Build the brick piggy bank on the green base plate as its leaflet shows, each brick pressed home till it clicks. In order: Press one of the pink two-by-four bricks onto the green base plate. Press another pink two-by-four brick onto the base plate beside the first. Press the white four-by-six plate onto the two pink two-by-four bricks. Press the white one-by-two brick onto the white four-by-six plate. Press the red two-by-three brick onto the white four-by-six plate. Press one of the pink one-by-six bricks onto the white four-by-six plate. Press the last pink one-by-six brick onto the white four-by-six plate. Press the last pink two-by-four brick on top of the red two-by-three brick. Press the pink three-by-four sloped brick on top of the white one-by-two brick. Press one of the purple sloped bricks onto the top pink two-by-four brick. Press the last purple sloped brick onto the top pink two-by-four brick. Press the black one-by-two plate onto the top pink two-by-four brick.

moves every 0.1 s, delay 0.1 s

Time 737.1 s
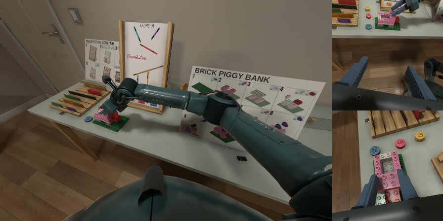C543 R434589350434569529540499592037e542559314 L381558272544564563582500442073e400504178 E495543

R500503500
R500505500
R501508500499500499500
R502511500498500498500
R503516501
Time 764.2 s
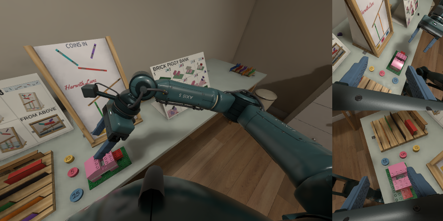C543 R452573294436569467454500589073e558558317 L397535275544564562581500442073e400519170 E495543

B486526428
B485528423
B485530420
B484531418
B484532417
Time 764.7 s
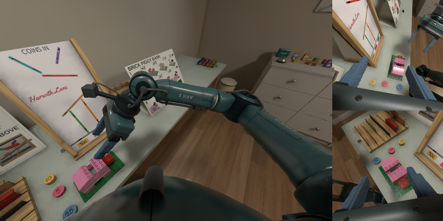C543 R452573294436569467454500589073e558558318 L397535275544564562581500442073e400519170 E495543

B484531418
B485530419
B485529423
B486527429
B487525433
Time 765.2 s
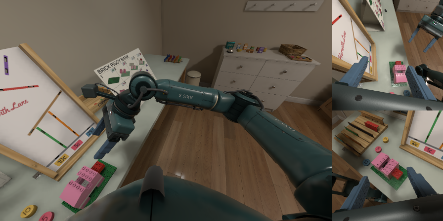C543 R452573294436569467454500589073e558558318 L397535275544564562581500442073e400519170 E495543

B488522439
B490519448
B491516455
B493513464
B495509475
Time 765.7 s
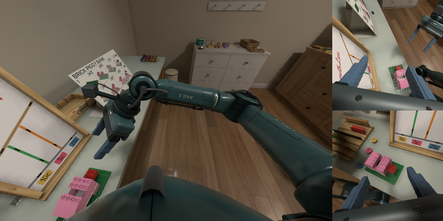C543 R452573294436569467454500589073e559558317 L397535275544564562581500442073e399519171 E495543

B497505486
hold
hold
B500500500 E501500
E512500
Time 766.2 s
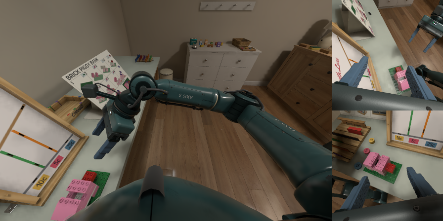C543 R452573294436569467454500589073e559558315 L397535275544564562581500442073e397519172 E495543

E537500
E571500
E603500
E625500
E633500
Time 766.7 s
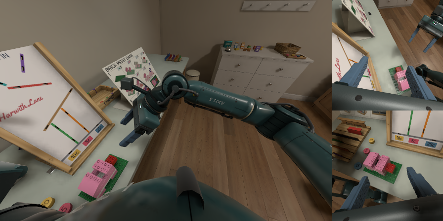C543 R474573305429569487482500598073e582558294 L416535304561564546561500420073e385519205 E512543

E624500
E598500
E562500
hold
hold
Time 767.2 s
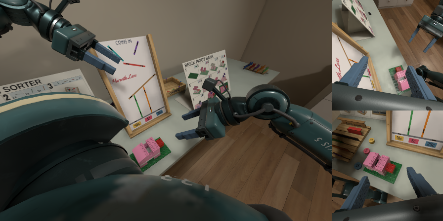C543 R517573309432569526536500593073e604558243 L467535338576564508510500401073e389519269 E544543

hold
hold
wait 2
L490495497500500500460e498509498
L479491495500501500460e495520498
L465490493500505499460e493533504
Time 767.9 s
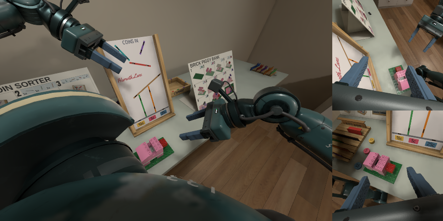C543 R519573309433569528538500592073e604558241 L468535338576564506508500400069e390520272 E545543

L455493492499510499500e493539511
L449495494499512500500e496528511
L447496498499511501500e499511511
L449496507499510503500e501493513
L452496518500508505500e503483521
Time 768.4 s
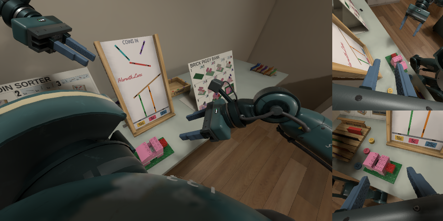C543 R519573309433569528538500592073e604558241 L445530336577563494493500400029e387535276 E545543

L457496530500505508500e505480530
L462497539500502511500e510467533
L468499545501499513500e515455531
L473502548501496516500e521452530
L477507548501495517500e525454529
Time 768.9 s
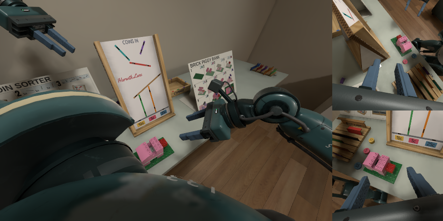C543 R519573309433569528538500592073e604558241 L423529352566574489486498401029e391520290 E545543

L480516545501494517500e523467527
L486526535502495514500
L491533524501496511500
L497531513
L501523506
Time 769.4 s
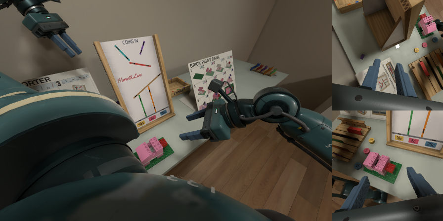C543 R519573309433569528538500592073e604558241 L413539372546589495495497400029e400508302 E545543

L501512502501499501500
hold
hold
hold
L508506505499500498500
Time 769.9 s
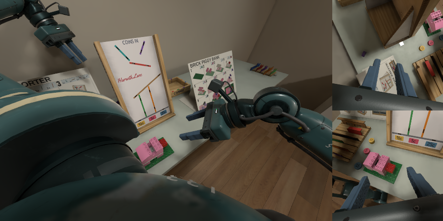C543 R519573309433569528538500592073e604558241 L413545373544590496496498400029e399510301 E545543

L515513510497500496500
L520517515497499496500
L521517516498498496500
L522516517498498496500
L521516519499497496500
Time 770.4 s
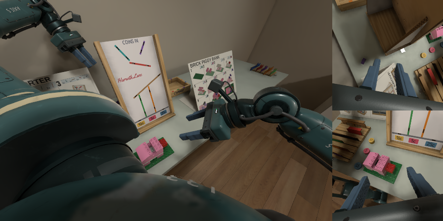C543 R519573309433569528538500592073e604558241 L421551378549587494498494400029e400514307 E545543

L521515520500496497500
L520514521501496498500
L519515521502496499500
L518517521503495500500
L515520520502495501500
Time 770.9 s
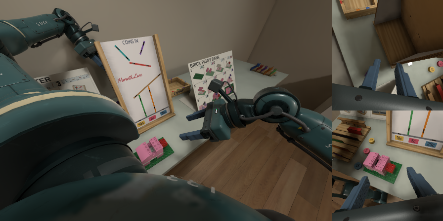C543 R519573309433569528538500592073e604558241 L432560389553585497504494400029e402519315 E545543

L512523519502496503500
L507527515502498506500
L503529510501499508500
L498531506499500509500
L495532503499502510500
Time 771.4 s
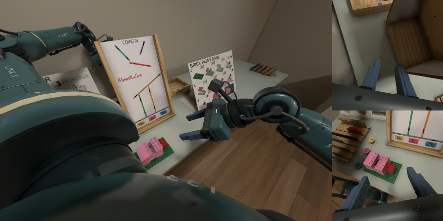C543 R519573309433569528538500592073e604558241 L437573397547588502510498400029e405523321 E545543

L493533500499503511500
L491532498499504512500
L489530497499505512500
L489529497499507512500
L488527498500508512500
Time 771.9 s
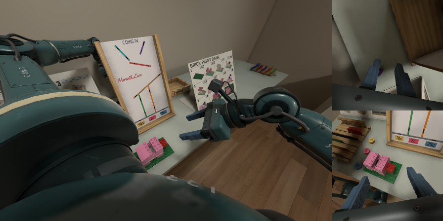C543 R519573309433569528538500592073e604558241 L433590397528596498504497400029e407526324 E545543

L488526499502509512500
L488523500502509512500
L488521502503509512500
L488519503503509511500
L487517504503509511500
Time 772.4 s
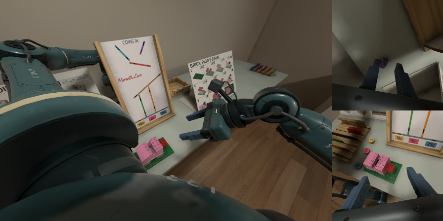C543 R519573309433569528538500592073e604558241 L427604396506600498488499401029e409528326 E545543

L488515504503509511500
L489512504503508511500
L490509503503507510500
L492506503503506508500
L495504502
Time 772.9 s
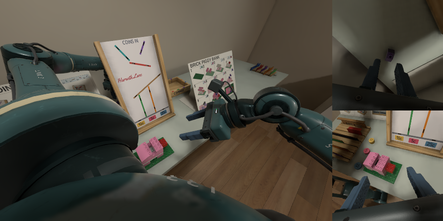C543 R519573309433569528538500592073e604558241 L420611398487599504473500404029e410530328 E545543

hold
hold
hold
L499506498500500501500
L498512497
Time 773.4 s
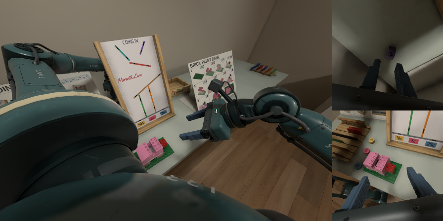C543 R519573309433569528538500592073e604558241 L419612399483598506470501405029e410530328 E545543

L498516497
L499516498
L500515500
L500512500
L500507500
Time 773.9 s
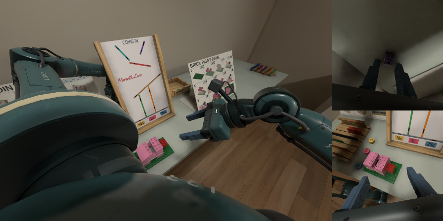C543 R519573309433569528538500592073e604558241 L418620397483598506470500405029e410532329 E545543

hold
hold
L500500500499500500471
hold
L500500500500500500500
hold
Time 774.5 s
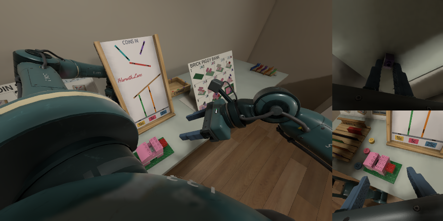C543 R519573309433569528538500592073e604558241 L418621397483598505470499405018e411534329 E545543

hold
hold
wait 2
L501489500500499499500
L502478500500498498500
L505472499499496495500
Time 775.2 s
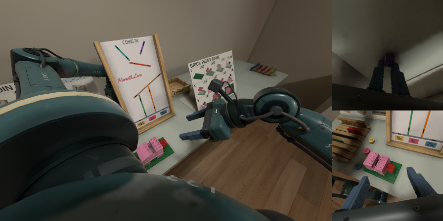C543 R519573309433569528538500592073e604558241 L419618397483598505471500404014e410532329 E545543

L509474498497494491500
L511478497497492489500
L512483496497491489500
L512484496497491490500
L512483497497491489500
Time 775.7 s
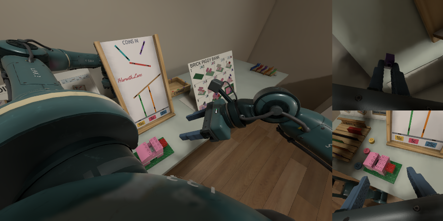C543 R519573309433569528538500592073e604558241 L424606396499600500484500401014e409527327 E545543

L512481498497491489500
L512479499497491489500
L513476500498491488500
L512474501499492488500
L512472502500493488500
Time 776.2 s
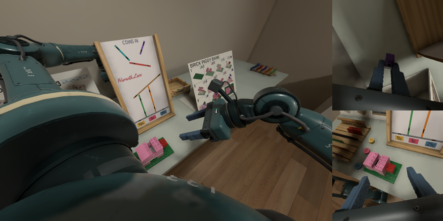C543 R519573309433569528538500592073e604558241 L430595396520598497500497400014e408526325 E545543

L511471503500494488500
L510470503501495488500
L509468502502496488500
L506468499502497489500
L504468497501498490500
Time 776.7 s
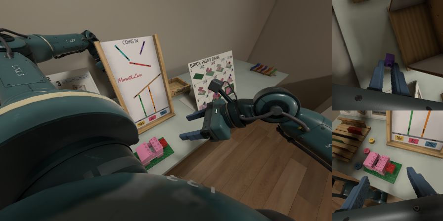C543 R519573309433569528538500592073e604558241 L436579397541591502509498400014e406523322 E545543

L501470493500500491500
L498471490500501492500
L492474485499502495500
L488477481498504497500
L485481479497505499500
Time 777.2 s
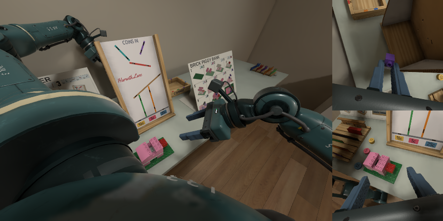C543 R519573309433569528538500592073e604558241 L434563392552585501508496400014e403519317 E545543

L483485479497505500500
L481485479498505501500
L480485480499504503500
L479485481500503504500
L479485482501503504500
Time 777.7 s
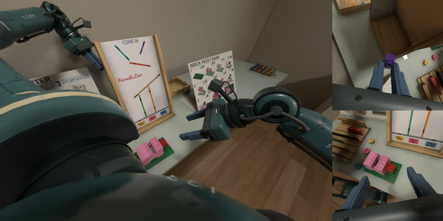C543 R519573309433569528538500592073e604558241 L425554381551586494500493400014e401514310 E545543

L479484482502502504500
L480484484502502504500
L482485487502501503500
L486488490502501503500
L492494495
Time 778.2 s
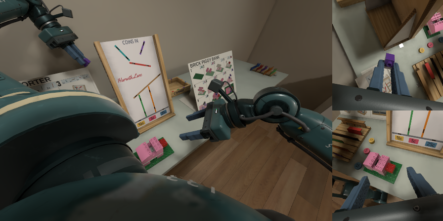C543 R519573309433569528538500592073e604558241 L414546373545589496497497400014e399510302 E545543

hold
hold
L501500500
R500498500
R501490499
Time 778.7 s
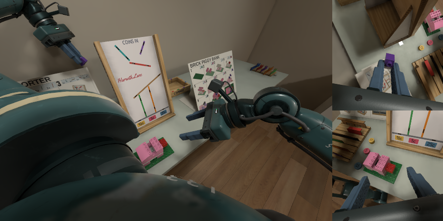C543 R519573309433569528538500592073e604558241 L413545372544590496496497400014e399509301 E545543

R502479498
R506469493
R511464486
R519470476
R525478468
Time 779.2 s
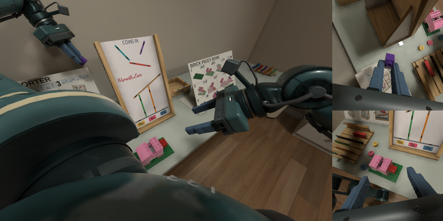C543 R522559304433569528538500592073e606552240 L413545372544590496496497400014e399509301 E545543

R529487462
R531493460
R531496460
R531496460
R531496459499500499500
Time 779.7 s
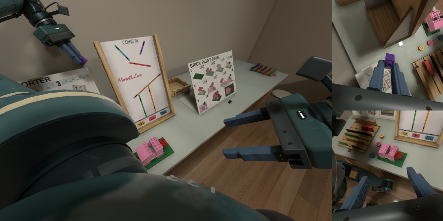C543 R537553284433569528538500592073e617552221 L413545372544590496496497400014e399509301 E545543

R530497460
R528497464
R525497468
R518498476
R512499484
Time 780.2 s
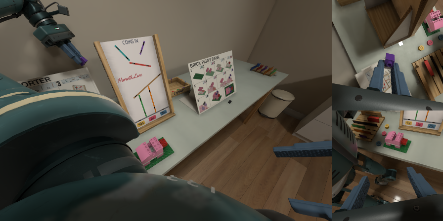C543 R552551265433569528539500592073e622553196 L413545372544590496496497400014e399509301 E545543

R507500493
hold
R500500500
hold
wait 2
B501499502
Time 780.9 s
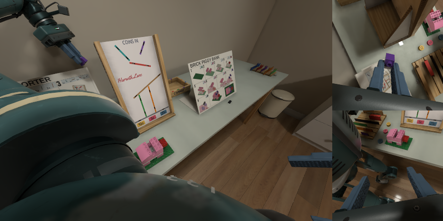C543 R554551261433569528538500592073e622553191 L413545372544590496496497400014e399509301 E545543

B504496507
B509492515
B514488524
B519483533
B524479540
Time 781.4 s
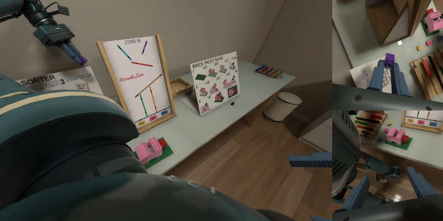C543 R554551262433569528538500592073e620553189 L413545372544590496496497400014e399509302 E545543

B528476546
B531474553
B534472559
B537469563
B540467567
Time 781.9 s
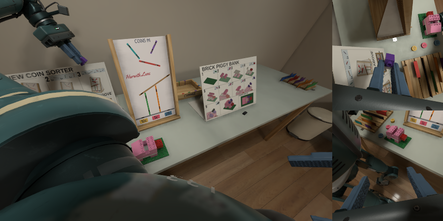C543 R554551262433569528538500592073e619553188 L413545372544590496497497400014e398509303 E545543

B543465571
B544465573
B544465573
B545464574
B544464574
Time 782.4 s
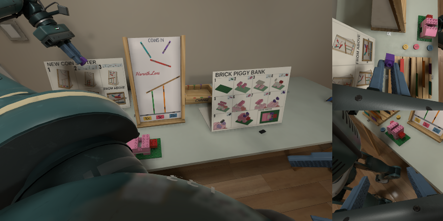C543 R554551262433569528538500592073e618553187 L413545372544590496497497400014e398509303 E545543

B542465571
L499501500 B541466569
B539468565
B536470561
B533473555
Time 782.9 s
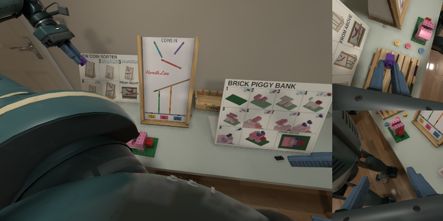C543 R554551262433569528538500592073e618553188 L413545372544590496497497400014e398509303 E545543

B529476548
B525479542
B520483535
B515487527
B511490519
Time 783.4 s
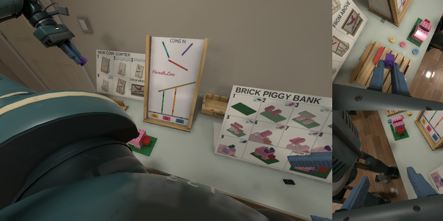C543 R554551262433569528538500592073e620553189 L413545372544590496497497400014e398509302 E545543

B506494511
hold
B500498503
B500495507
B500491512
